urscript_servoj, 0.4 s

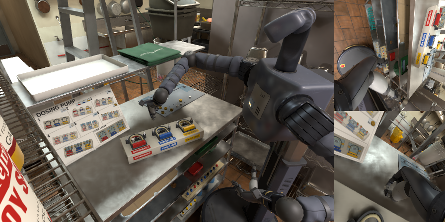R joints 91 39 -109 95 58 -93 127, 573 -272 102, -1 0 -100, 41 -91 0, 4, tips 15 33 125, 16 59 126, 6 45 63, -10 42 56, -22 42 51. L joints -53 23 28 138 91 -79 61, 194 176 101, -13 -99 -5, -51 3 86, 96, tips 15 12 123, 21 -106 124, 4 -106 125, -13 -107 122, -28 -104 102. Torso joints 780. Base. Camera 531 671 771, -4 -83 -56, -100 6 -1
servoj([1.5872, 0.6759, -1.9105, 1.6650, 1.0200, -1.6234, 2.2110]) # right
rq_move(245) # right
set_thumb([0.015, 0.033, 0.125]) # right
set_index([0.016, 0.059, 0.126]) # right
set_middle([0.006, 0.045, 0.063]) # right
set_ring([-0.010, 0.042, 0.056]) # right
set_little([-0.022, 0.042, 0.051]) # right
servoj([-0.9178, 0.4062, 0.4829, 2.4087, 1.5821, -1.3724, 1.0676]) # left
rq_move(0) # left
set_thumb([0.015, 0.012, 0.123]) # left
set_index([0.021, -0.106, 0.124]) # left
set_middle([0.004, -0.106, 0.125]) # left
set_ring([-0.013, -0.107, 0.122]) # left
set_little([-0.028, -0.104, 0.102]) # left
set_torso([0.780])
set_base([0.000, 0.000, 0.0000])

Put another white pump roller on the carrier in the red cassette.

servoj([1.5776, 0.4161, -1.8442, 1.4295, 1.0628, -1.6472, 2.1351]) # right
rq_move(255) # right
set_thumb([0.016, 0.044, 0.121]) # right
set_index([0.018, 0.048, 0.123]) # right
set_ring([-0.011, 0.042, 0.056]) # right
servoj([-0.9182, 0.4072, 0.4854, 2.4104, 1.5845, -1.3734, 1.0692]) # left
set_base([0.000, 0.000, 0.0001])
